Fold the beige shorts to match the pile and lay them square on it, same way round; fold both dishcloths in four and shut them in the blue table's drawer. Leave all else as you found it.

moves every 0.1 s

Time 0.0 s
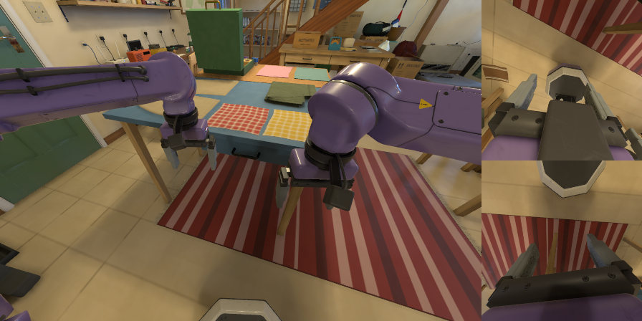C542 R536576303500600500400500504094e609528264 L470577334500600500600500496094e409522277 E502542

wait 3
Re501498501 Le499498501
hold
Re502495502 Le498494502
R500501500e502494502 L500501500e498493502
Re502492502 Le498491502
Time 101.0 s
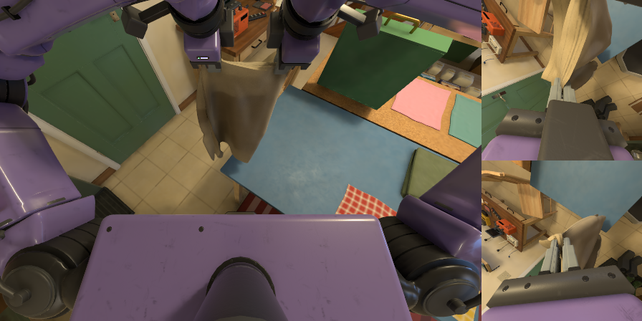C566 R524561338500588547500547412011e607531293 L488561339500588547500547412007e412540306 E500566

R501501501
L502500502
hold
hold
hold
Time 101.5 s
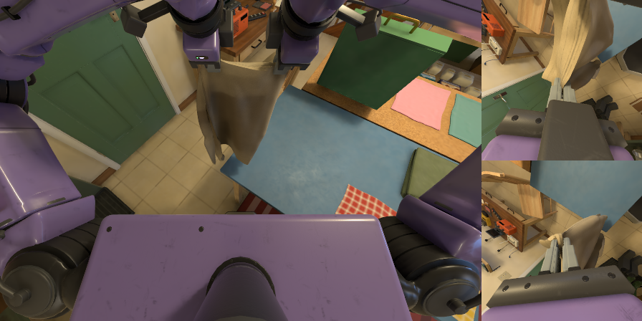C566 R524561338500588547500547412011e606531293 L488561339500588547499547412007e412540306 E500566

L501500502
L501499502
hold
hold
hold
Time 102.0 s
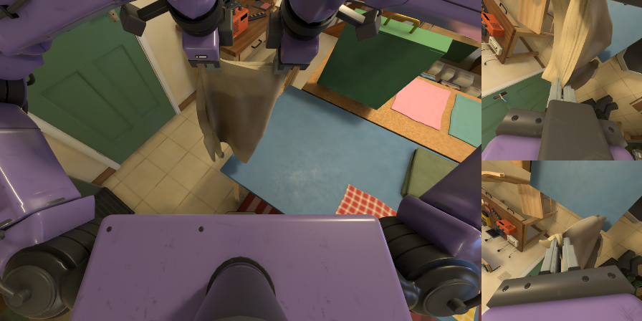C566 R524561338500588547500547412011e606531293 L488560339500588547499547412007e412539306 E500566

hold
hold
hold
hold
hold
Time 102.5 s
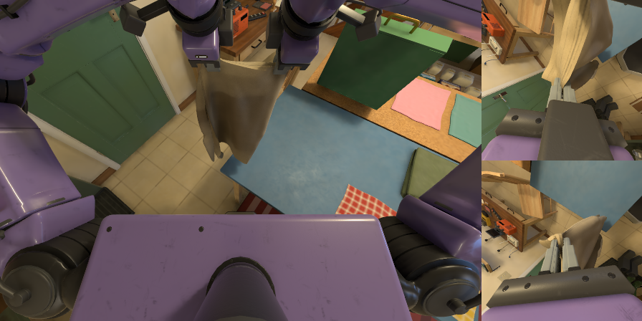C566 R524561338500588547500547412011e606531293 L488560339500588547499547412007e412539306 E500566

hold
hold
hold
hold
hold
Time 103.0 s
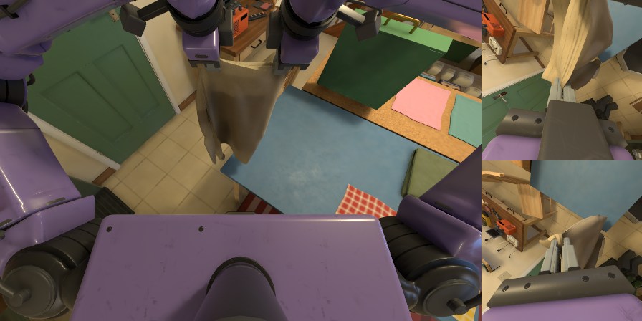C566 R524561338500588547500547412011e606531293 L488560339500588547499547412007e412539306 E500566

hold
hold
hold
hold
hold
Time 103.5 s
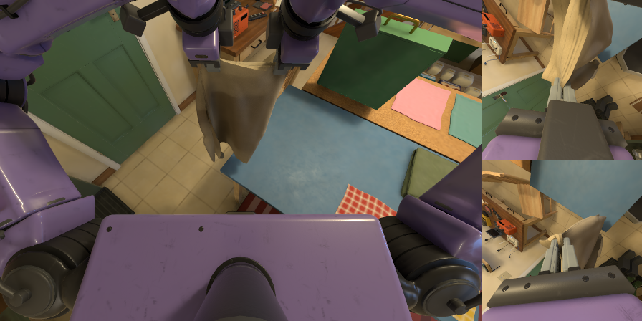C566 R524561338500588547500547412011e606531293 L488560339500588547499547412007e412539306 E500566

hold
hold
hold
hold
hold
hold
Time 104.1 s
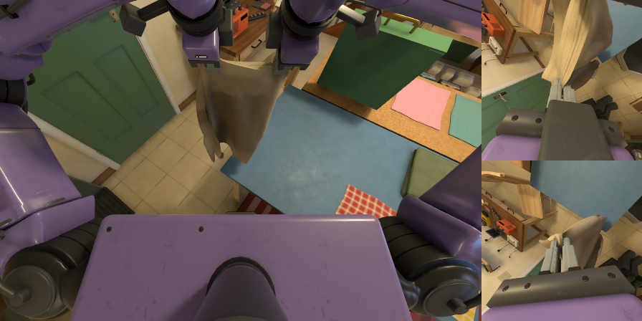C566 R524561338500588547500547412011e606531293 L488560339500588547499547412007e412539306 E500566

hold
hold
hold
hold
hold
hold
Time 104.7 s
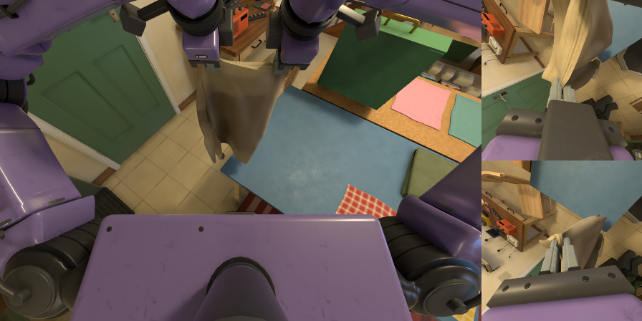C566 R524561338500588547500547412011e606531293 L488560339500588547499547412007e412539306 E500566

B497500495
B492500484
R502500500 B485500469
B479501453
R505499497 L505499497 B473502440
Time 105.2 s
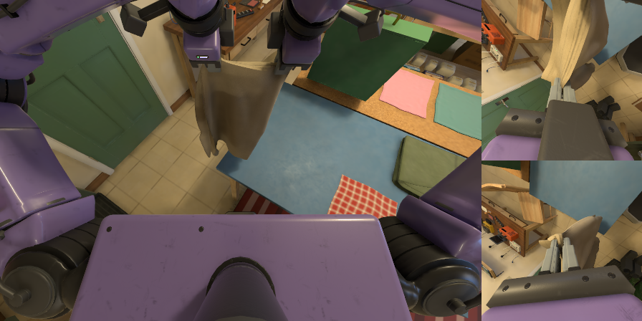C566 R525561337500588547500547412011e608531295 L489561338500588547499547412007e413539304 E500566

L507499498 B469502429
R509500497 B465503422
R512500496500501501500 B462503416
B458504412
L511496495 B457504411
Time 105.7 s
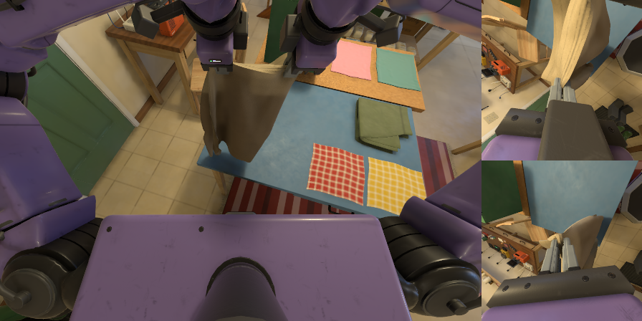C566 R530561334500588547499547412011e615533291 L494560335500588547499547412007e420535301 E500566

L504498498 B457504413
B459504417
B463504423
R488498504 B467503432
L479500500 B471503443
